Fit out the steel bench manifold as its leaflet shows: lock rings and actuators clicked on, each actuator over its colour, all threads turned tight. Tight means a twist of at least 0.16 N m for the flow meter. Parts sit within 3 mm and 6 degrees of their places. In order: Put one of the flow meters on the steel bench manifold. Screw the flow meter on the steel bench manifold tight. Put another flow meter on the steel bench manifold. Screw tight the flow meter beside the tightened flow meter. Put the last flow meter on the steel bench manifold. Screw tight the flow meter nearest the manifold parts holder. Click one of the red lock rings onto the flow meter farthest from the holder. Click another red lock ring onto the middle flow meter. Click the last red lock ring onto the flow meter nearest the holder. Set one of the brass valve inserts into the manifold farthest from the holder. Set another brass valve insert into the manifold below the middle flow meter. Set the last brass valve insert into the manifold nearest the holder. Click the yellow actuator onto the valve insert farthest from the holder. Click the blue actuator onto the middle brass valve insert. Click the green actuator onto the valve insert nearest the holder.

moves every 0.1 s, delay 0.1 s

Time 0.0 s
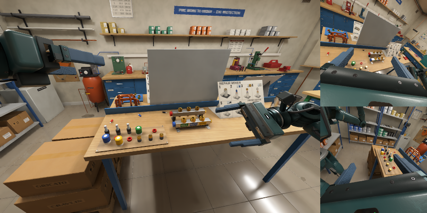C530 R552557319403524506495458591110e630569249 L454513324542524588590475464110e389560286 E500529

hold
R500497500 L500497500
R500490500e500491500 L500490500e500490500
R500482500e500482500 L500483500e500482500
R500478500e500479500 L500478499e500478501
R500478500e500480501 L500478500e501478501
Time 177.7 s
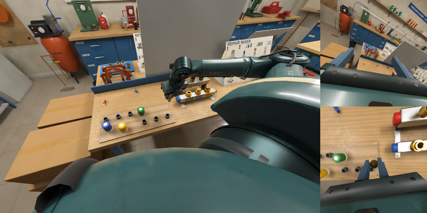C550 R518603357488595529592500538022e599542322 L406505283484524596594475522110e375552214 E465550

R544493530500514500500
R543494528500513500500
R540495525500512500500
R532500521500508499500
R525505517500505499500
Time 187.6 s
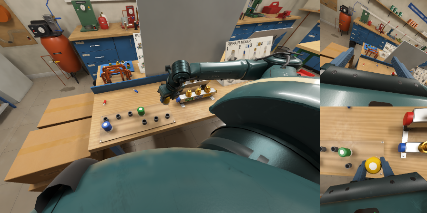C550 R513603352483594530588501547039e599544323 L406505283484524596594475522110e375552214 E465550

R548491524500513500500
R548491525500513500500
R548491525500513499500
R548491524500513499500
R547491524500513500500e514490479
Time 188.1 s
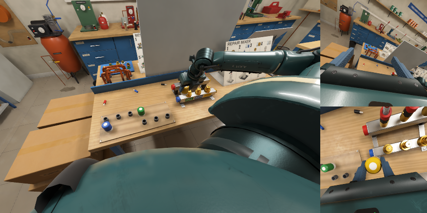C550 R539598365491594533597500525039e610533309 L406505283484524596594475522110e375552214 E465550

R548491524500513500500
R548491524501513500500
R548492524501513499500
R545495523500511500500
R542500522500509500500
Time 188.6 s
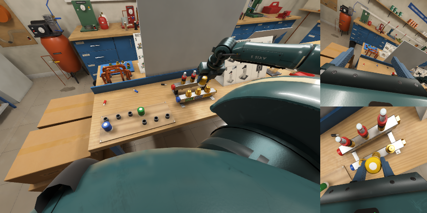C550 R566593378499594535600500500039e614530301 L406505283484524596594475522110e375553214 E465550

R532509516500506499500
R521517511500504499500
R510518505
R503514502
R501509500
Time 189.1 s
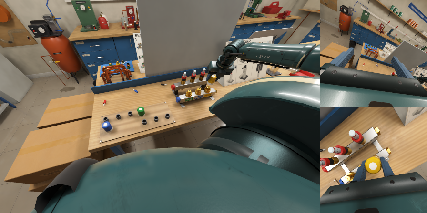C550 R578600385503594534600500492039e613530302 L406505283484524596594475522110e375552214 E465550

hold
hold
R499500500
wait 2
R500500499500500501500
hold
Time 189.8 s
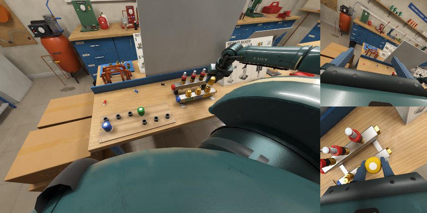C550 R578602385503594534600500492039e613530302 L406505283484524596594475522110e375553214 E465550

R500499500
R500500500
R500502500
R500506499
R500509499
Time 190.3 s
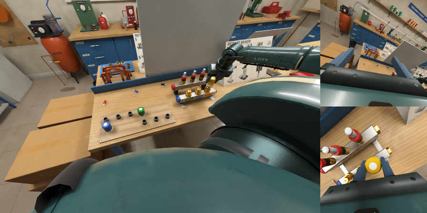C550 R578602385502594534600501492039e613530303 L406505283484524596594475522110e375553214 E465550

R500511500
R500512500
R500511500
R500510500
R500510500
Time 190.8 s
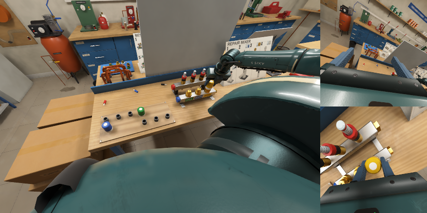C550 R579608385502594534600501492039e612531304 L406505283484524596594475522110e375553214 E465550

R500509500
R500509500
R500511499
R500513499
hold
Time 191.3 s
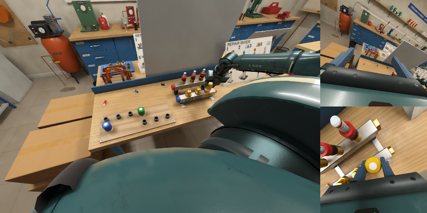C550 R579611386502593536600501492039e612531305 L406505283484524596594475522110e376553215 E465550

R500512499
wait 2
R500507499
R500503499
R500500499
R500498499
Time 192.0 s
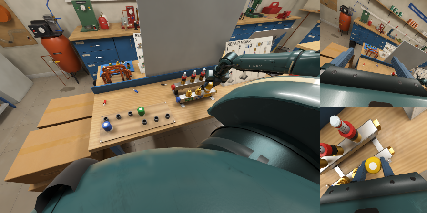C550 R579611385502593535600500492039e612531305 L406505283484524596594475522110e375552214 E465550

hold
hold
hold
R500499499500500500500
hold
hold
hold
R500499500
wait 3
R500500500500500500510
hold
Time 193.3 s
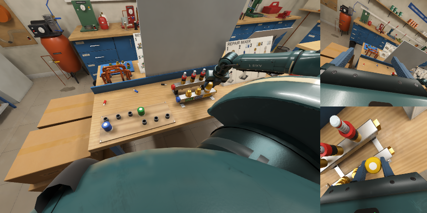C550 R578611385502594535600500492039e612531305 L406505283484524596594475522110e375552214 E465550

hold
hold
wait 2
R500487499499500500507
R499473498
R493464496500499500500
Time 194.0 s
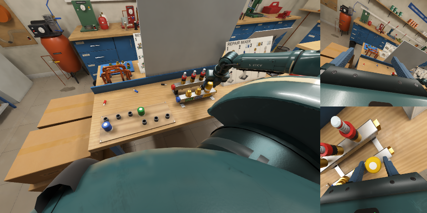C550 R578607385502594535600500492056e613530303 L406505283484524596594475522110e375552214 E465550

R484463493500497500500
R470473487500495500500
R458487482500492500500
R452497480500489500500
R451503479500488500500
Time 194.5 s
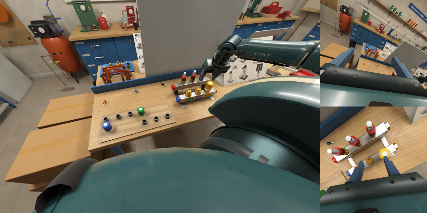C550 R563593378499594535600500502056e613530303 L406505283484524596594475522110e375552214 E465550

R450505479499488500500
R451506479499487500500
R451506479500487500500
R450507478500488500500
R451506479500488501500
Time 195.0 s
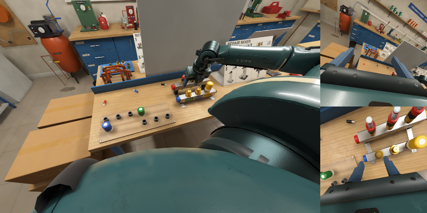C550 R539595368492594534597500523056e608535312 L406505283484524596594475522110e375552214 E465550

R451506479500487501500
R451506479500488500500
R451506478500488500500e469519527
R451506479500487500500e466516526
R451506479500487500500
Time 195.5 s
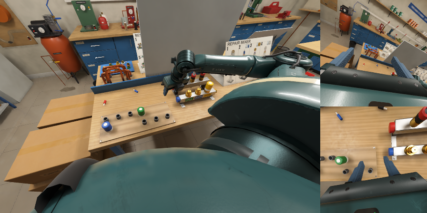C550 R509599355483594531588500548056e591548329 L406505283484524596594475522110e375553214 E465550

R451506478500488500500
R451506478499488500500
R452506479500488500500
R452506479500488501500
R451505478500487501500
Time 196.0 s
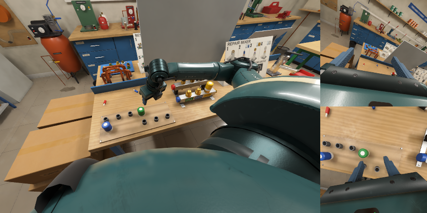C550 R485602344478594526576500565056e572556338 L406505283484524596594475522110e375552214 E465550

R451505478500487500500e453509508
R451505478500488500500e452507505
R452506479500488500500e453508501
R452506479500488501500e454506498
R452506478500488501500
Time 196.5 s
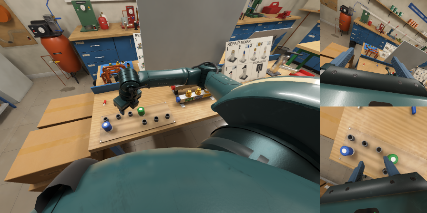C550 R455605331472594519556500583056e540562341 L406505283484524596594475522110e375552214 E465550

R454506479500490501500
R458507481500492501500
R467511485500495500500
R475514489500497500500
R487515495
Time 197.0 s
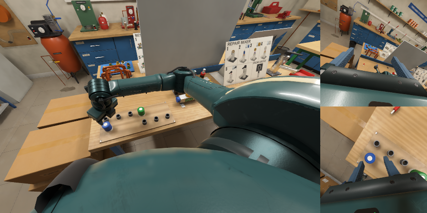C550 R433610321469594515543500590056e520565336 L406505283484524596594475522110e375552214 E465550

R496514499500499501500
R500509500
hold
hold
R500500500
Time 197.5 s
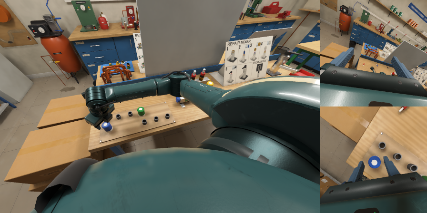C550 R431615320468594515542500591056e520567335 L406505283484524596594475522110e375552214 E465550

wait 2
R500507500
R500515500
R500519500
R500520500
R500517500
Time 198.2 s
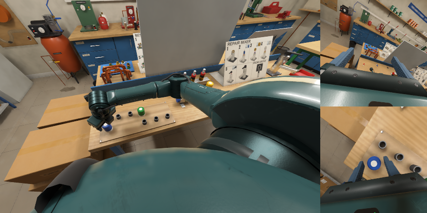C550 R431621320468594514542500591056e521570334 L406505283484524596594475522110e375553214 E465550

R500512500500501501500
R500507500
hold
hold
R500500500500500500460
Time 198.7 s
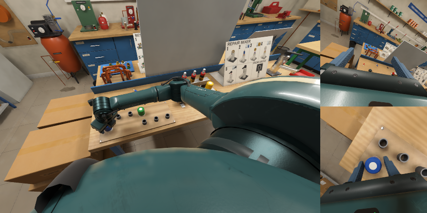C550 R430626320468593515543501590056e521572333 L406505283484524596594475522110e375552214 E465550

R500500500500500500460
R500500500500500500460
R500500500500500500460
R500500500500500500490
R500500500500500500490
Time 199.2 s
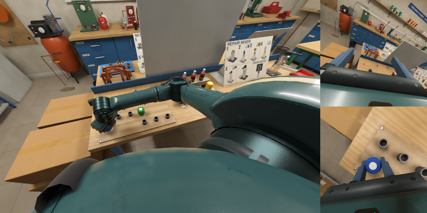C550 R430626320468593515543500590039e521572333 L406505283484524596594475522110e375553214 E465550

R500500500500500500490
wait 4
R502488501
R506477503500501500500
R518471509500504500500
R531473514500506500500
R540478518500509500500
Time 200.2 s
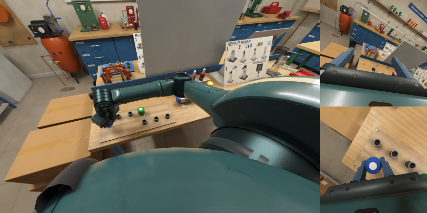C550 R438615324468593517547500588039e528568337 L406505283484524596594475522110e375553214 E465550

R545485521500511499500
R548491522500512499500
R549493522500512499500
R548493522500513500500
R549494523500513500500e547487499
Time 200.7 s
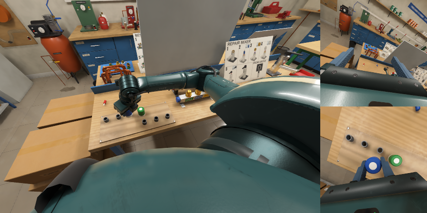C550 R464609336473593523566500575039e552564340 L406505283484524596594475522110e375553214 E465550

R549494523500512499500
R548493522500512499500
R548493522500513500500
R549493522500512500500
R549493522500512499500
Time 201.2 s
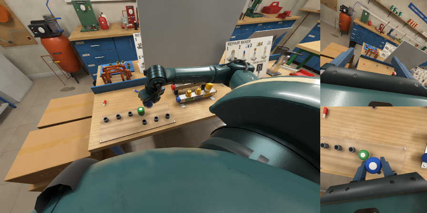C550 R491605348479593529582500558039e578555335 L406505283484524596594475522110e375553214 E465550

R548493522500512499500
R548493522500512500500
R548493522500513500500
R548493522500513500500
R549493522500512499500
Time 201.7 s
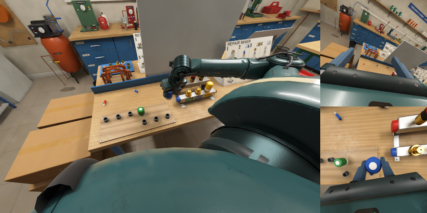C550 R517602360487593533593500537039e598545323 L406505283484524596594475522110e375553214 E465550

R549493522500512499500
R549493522500512500500
R548493521500512500500
R549493522500513500500
R546494521500511500500
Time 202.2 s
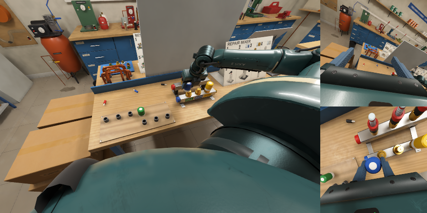C550 R544598372495594535599500514039e609534311 L406505283484524596594475522110e375553214 E465550

R543496519500509499500e510493485
R535500515500506499500
R527504512501503500500
R517509507
R507511503500501500500
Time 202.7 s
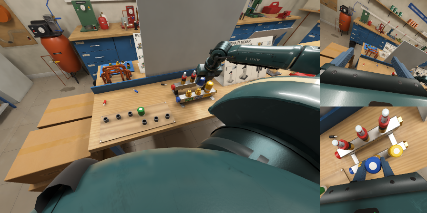C550 R562599379498594535600500504039e612531305 L406505283484524596594475522110e375553214 E465550

R501508501
R499503500
hold
R500500500
hold
hold
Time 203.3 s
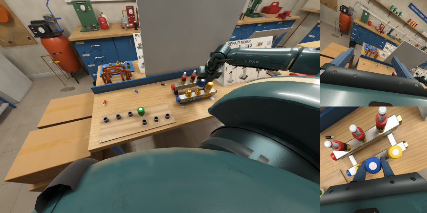C550 R562601380499594535600500504039e612532306 L406505283484524596594475522110e375552214 E465550

hold
R500503500
R500508500
R500511500
R500511500
R500511500
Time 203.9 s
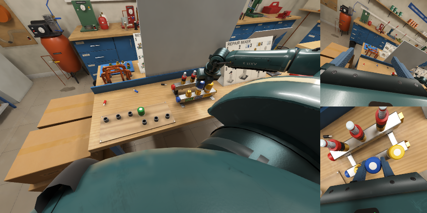C550 R562606380499594535600500504039e611532307 L406505283484524596594475522110e375552214 E465550

R500511500
R500511500
R500510500
R500509500
R500509500
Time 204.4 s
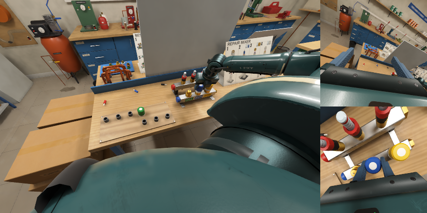C550 R562610380499593536600500504039e610533308 L406505283484524596594475522110e375553214 E465550

R500512500
R500514500
hold
hold
R500508500
R500503500
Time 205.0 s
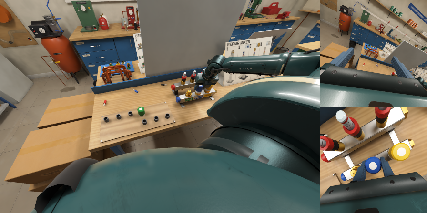C550 R562611381499593536600500504039e611533309 L406505283484524596594475522110e375553215 E465550

R500501500
R500498500
hold
hold
hold
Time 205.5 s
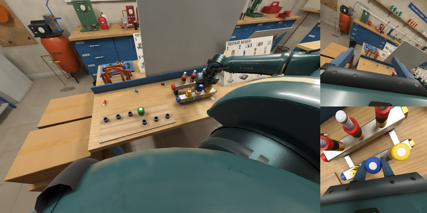C550 R562611380499593536600500504039e610533308 L406505283484524596594475522110e375552214 E465550

R500500500
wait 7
R500500500500500500510
hold
hold
hold
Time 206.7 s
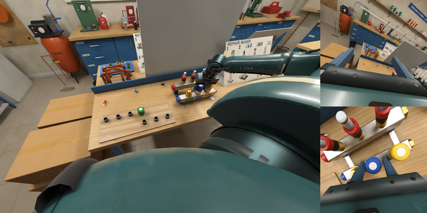C550 R562611380499593536600500504049e610533308 L406505283484524596594475522110e375553214 E465550

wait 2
R500487500499500500507
R498472499
R490463496500498500500
R480464492500495500500
R465477487500492500500
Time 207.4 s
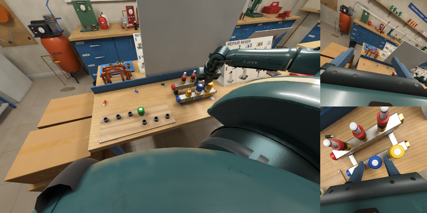C550 R559598379498594535600500506056e611531306 L406505283484524596594475522110e375553214 E465550

R453493482499489500500
R448504481499488500500
R448508481500488500500
R448510480500488500500
R448510480499488500500
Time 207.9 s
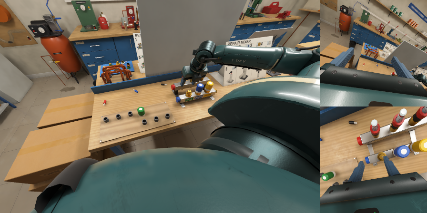C550 R533596369491594534596500527056e604539317 L406505283484524596594475522110e375552214 E465550

R447510480499488500500
R448510480499488500500e470521526
R449510480500487500500e465518525
R449510480500487500500
R448511479499488500500
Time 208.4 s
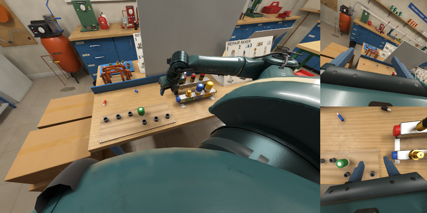C550 R504602358484594530587500549056e586551332 L406505283484524596594475522110e375552214 E465550

R449510480499488500500
R450510481500488500500
R454512482500490500500
R463514485500493500500
R473516490500496500500
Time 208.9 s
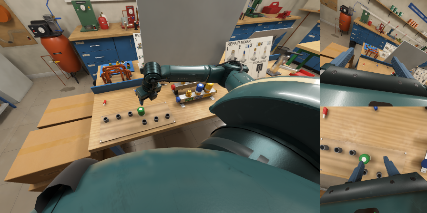C550 R478608348479595525575500566056e563561339 L406505283484524596594475522110e375552214 E465550

R486516495500498501500
R496515498
R500509500
R500503500
hold
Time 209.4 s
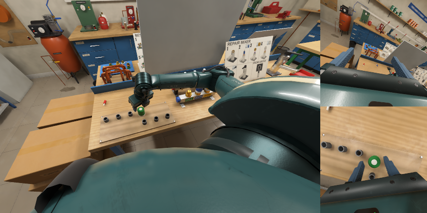C550 R472615346478594524573500568056e560564339 L406505283484524596594475522110e375552214 E465550

hold
R500500500
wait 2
R500507500
R500515500
R500520500
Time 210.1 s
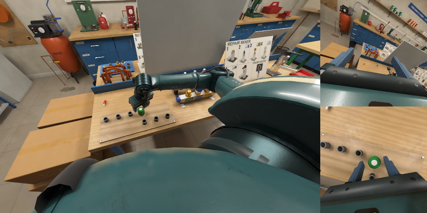C550 R472618346478594524573500568056e560566338 L406505283484524596594475522110e375553214 E465550

R500520500
R500517500
R500513500
hold
R500502500
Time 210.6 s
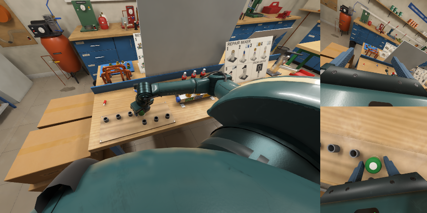C550 R472626346478594524573500568056e560569337 L406505283484524596594475522110e375552214 E465550

hold
R500500500500500500460
R500500500500500500460
R500500500500500500460
R500500500500500500460
R500500500500500500490
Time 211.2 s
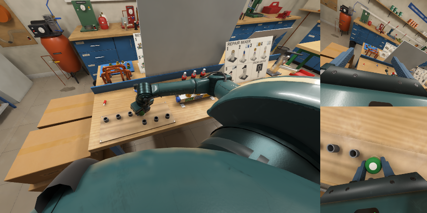C550 R472626346478594524573500568039e560569337 L406505283484524596594475522110e375552214 E465550

R500500500500500500490
R500500500500500500490
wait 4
R505489502500501500500e505491503
R512478505500502500500
R525475510500506500500
R539477515500510500500
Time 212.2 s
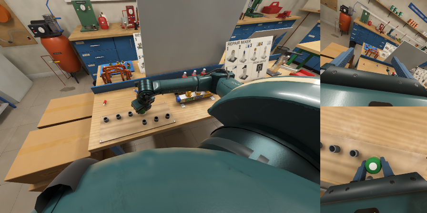C550 R476620347478594525575500566039e565564337 L406505283484524596594475522110e375552214 E465550

R547478519500512500500
R549482520500513500500
R549484520500513500500
R549484520500513500500
R550484520500514500500
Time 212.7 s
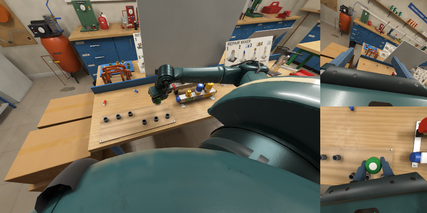C550 R502610358484594530589501546039e588552330 L406505283484524596594475522110e375552214 E465550

R550484521500514499500
R550483520500513499500
R550483520500513500500
R549485520500513500500
R545488518500512500500
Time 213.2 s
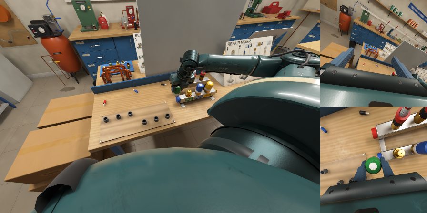C550 R530601369492594532598501522039e603540318 L406505283484524596594475522110e375552214 E465550

R539493515500509499500
R530498512500505499500
R518505508500503500500
R508511503
R502509500
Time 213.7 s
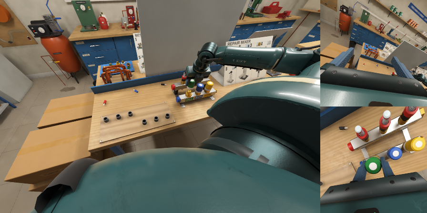C550 R546600375496594533600501510039e608535312 L406505283484524596594475522110e375552214 E465550

R500503500
hold
hold
hold
R499503499
R498507499
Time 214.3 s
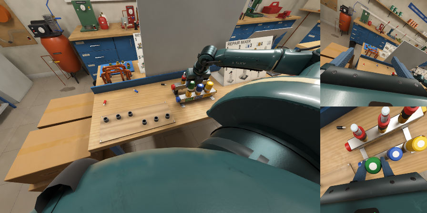C550 R546602375496594533600500510039e608536313 L406505283484524596594475522110e375552214 E465550

R499510499
R500512500
R500512500
R500511500
R500510500
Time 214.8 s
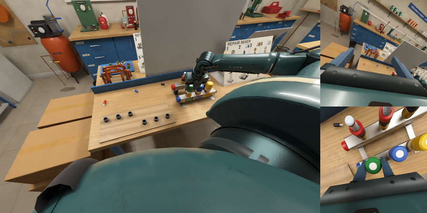C550 R546608375496594533599500510039e607537314 L406505283484524596594475522110e375552214 E465550

R500510500
R500509500
R500509500
R500511500
R500513500
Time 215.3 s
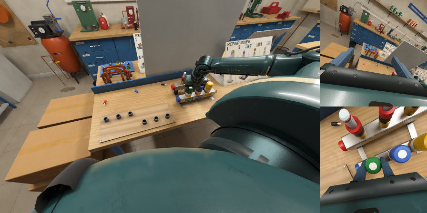C550 R546611376496594534600500510039e606538315 L406505283484524596594475522110e375553215 E465550

R500513500
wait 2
R500508499
R500503499
R500501499
R500499500
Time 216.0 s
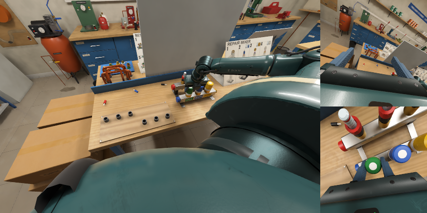C550 R546611375497594534600500510039e607537314 L406505283484524596594475522110e375552214 E465550

R500498500
hold
hold
R499498500500500500510
hold
